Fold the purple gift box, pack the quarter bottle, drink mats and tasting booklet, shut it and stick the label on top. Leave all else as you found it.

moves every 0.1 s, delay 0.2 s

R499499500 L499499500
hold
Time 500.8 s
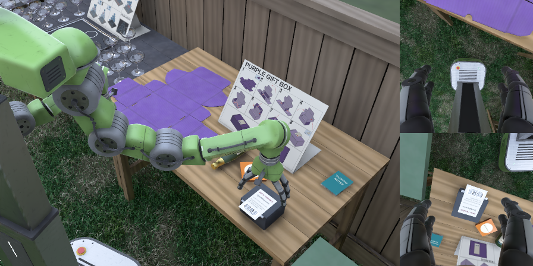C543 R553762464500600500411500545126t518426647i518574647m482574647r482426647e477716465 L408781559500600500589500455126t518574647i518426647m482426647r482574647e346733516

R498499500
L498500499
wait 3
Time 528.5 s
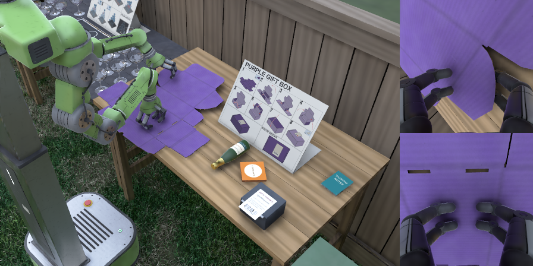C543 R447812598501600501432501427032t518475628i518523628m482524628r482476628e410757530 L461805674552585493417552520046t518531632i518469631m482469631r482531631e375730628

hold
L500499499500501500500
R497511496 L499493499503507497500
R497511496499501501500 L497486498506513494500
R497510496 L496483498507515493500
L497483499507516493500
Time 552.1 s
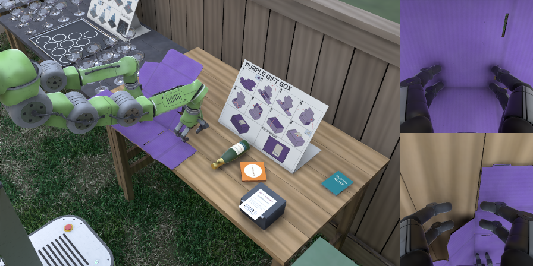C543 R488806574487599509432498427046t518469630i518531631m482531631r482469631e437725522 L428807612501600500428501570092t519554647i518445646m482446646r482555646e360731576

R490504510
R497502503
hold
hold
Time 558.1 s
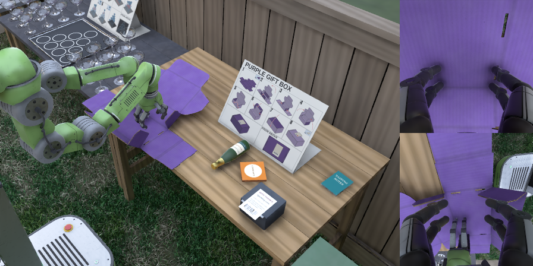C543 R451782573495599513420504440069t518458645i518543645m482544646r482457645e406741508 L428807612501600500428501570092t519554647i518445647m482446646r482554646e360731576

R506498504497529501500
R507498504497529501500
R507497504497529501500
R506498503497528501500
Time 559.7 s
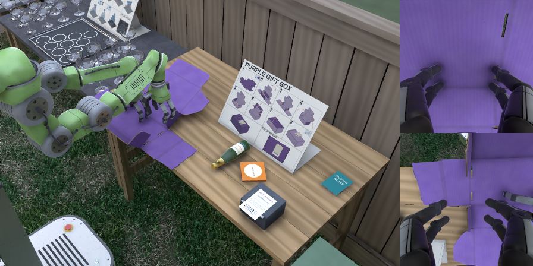C543 R460779576500600500427500568070t518457646i518543645m482543646r482457645e412727517 L428807612501600501428500570092t519554647i518446646m482446646r482554647e360731575

R484500510 L486473504t500492500i500510500m500510500r500491500
R479499510 L488452508500499500500t500489497i500511494m500513495r500492496
R477498509 L486445507t500491497i500511488m500513491r500491490
R479500508 L485452507500504500500t500493496i500512485m500513486r500488485
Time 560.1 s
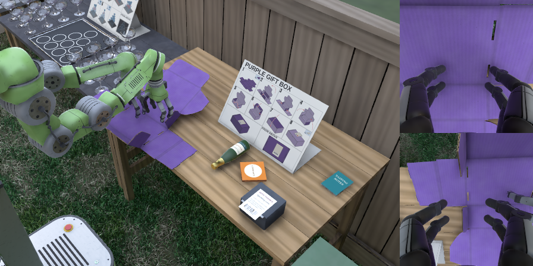C543 R456779579500600499427500568070t518457646i518543645m482543646r482457645e411727518 L425800613500600500428500569078t519549647i518455647m482452646r482546648e358731575

R482503507 L485465509499509499500t500494494i500504493m500505493r500490487
R485506508 L485482512499518498500t500493491i500503494m500504493r500497493
R487508508 L484496514500525497500t500494491i500502497m500503496r500498496
R488509507 L483503514500528497500t500498496m500503497r500500499
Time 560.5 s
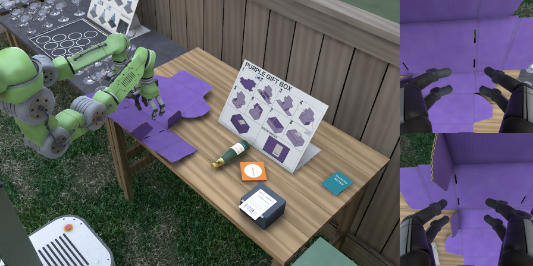C543 R448779583500600500427501568070t518457646i518543645m482543646r482457645e407728518 L419782617502600500434501575056t518538641i518467634m482466634r482532633e353725575

R489511505 L483503513500529496500t500499497r500499499
R492515503 L483503513500529496500t500498497
R496519501 L483503513500529496500t500496497
R498521501 L483503513500529496500t500498502i500504499m500504499r500496499
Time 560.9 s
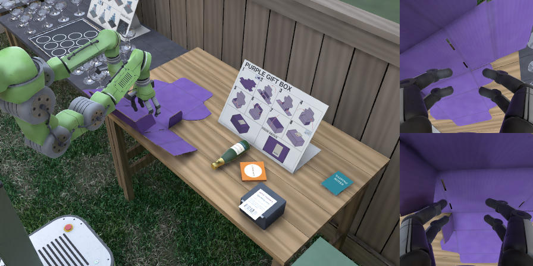C543 R443784586500600499427501568070t518457646i518543645m482543646r482457645e405729519 L412783623508600498471504596049t518534634i518469631m482469631r482531631e347728576

R498521501 L483503513500529496500t500500501i500499500m500499500r500499500
R499520501 L484503513501529496500t500499499i500499500m500499500r500501500
R499519501 L484503514501529495500t500499497r500502500
R498519501 L483503514500529495500
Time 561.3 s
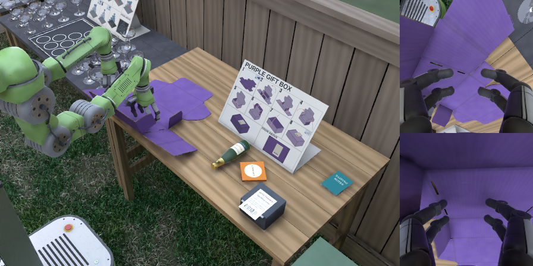C543 R443793586500600499427500568070t518457646i518543645m482543646r482457645e404733520 L405784629512599494514505599045t518532633i518470630m482470630r482529630e343731578

R498518500 L484503514500529496500
R499516500 L487506515501527497500
R499513500 L492511518501523498500
R499511499 L502521525503514501500
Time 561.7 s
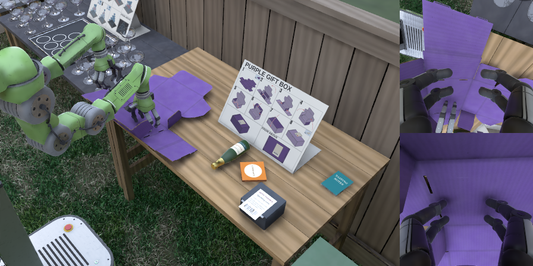C543 R442801587500600499427500568070t518457646i518543645m482543646r482457645e404735520 L398786635515598488555502584046t518531631i518469630m482469630r482531630e340733582

R499509499 L512529531505504504500
R500508499 L518534533506500505500
R500508499 L521535529506499504500
R500508499 L522533512505499502500
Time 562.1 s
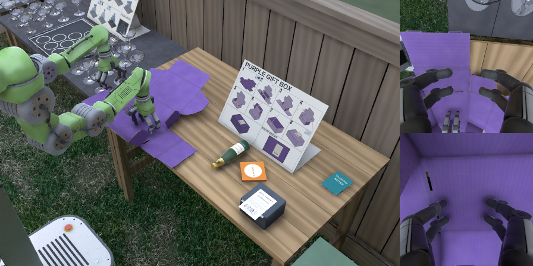C543 R442806587500600500427500568070t518457646i518543645m482543646r482457645e404737520 L400796647510599489568502573046t518531631i518469630m482469630r482531630e345734591

R500510498 L524529494504500501500
R499513498 L525520482
R500516497 L524510479
R500517497i500500501r500501501 L515505486
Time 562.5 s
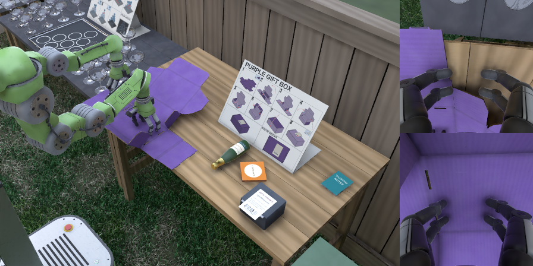C543 R442807588501600501427500568070t518457645i518543645m482543645r482456645e404738520 L409809650506600493569501573046t518531631i518469630m482469630r482531630e355730599

Rr500502501
Ri500499502
Rm500501501
L500501499499499499500i500500501
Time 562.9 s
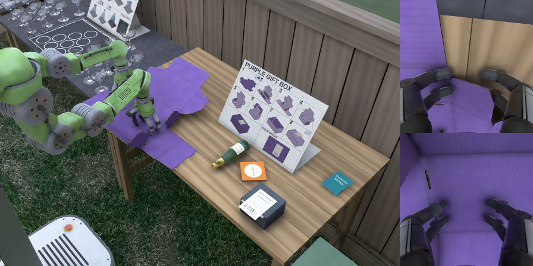C543 R442807588501600501427500568071t518457645i518543644m482543645r482456645e405737521 L414811645506600494568500573046t518531631i518469630m482469630r482531630e358730596

L493498490496499496500
Ri500499502 L485494481493500493500
L484487478494501494500
Rt501500500r500503501 L490481479496500496500
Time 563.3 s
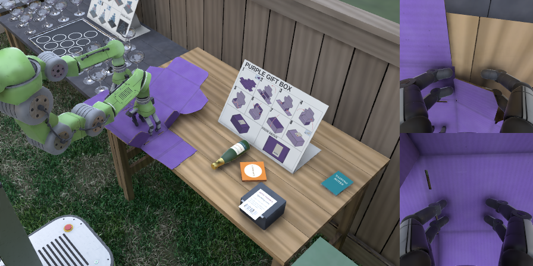C543 R442807588500600501426500568070t518457645i518543645m482543645r482456645e405737521 L412810642510599491568500574046t518531630i518469631m482469630r482532630e355733594

Rr500503502 L499480477
L508481475r500498500
L516485475500501502500
Ri500499502m500502501r500504502 L523491477501501503500r500498500
